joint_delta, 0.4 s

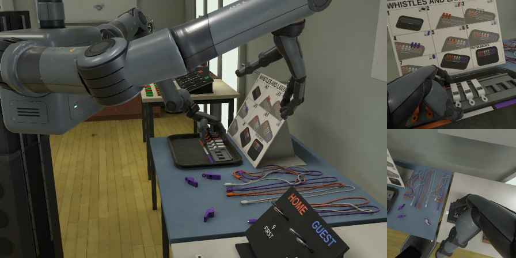R joints 79 49 -44 57 -88 107 -152, 588 -138 385, -62 24 -75, 78 15 -61, 96, tips 17 -13 122, 29 106 123, 6 107 125, -18 107 121. L joints 28 108 -92 107 87 23 47, 392 548 27, 24 -42 -88, -90 -44 -4, 40, tips 17 -8 124, 27 -84 125, 6 -44 71, -13 -40 64. Torso joints 658. Base. Camera 597 -975 558, -18 94 -30, 98 18 -1

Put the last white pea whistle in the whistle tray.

R501499500498500500499500t500500500i500500500m500500500r500500500 L509503508513568469417497t499498500i500502500m500500501r500500500 B500500500
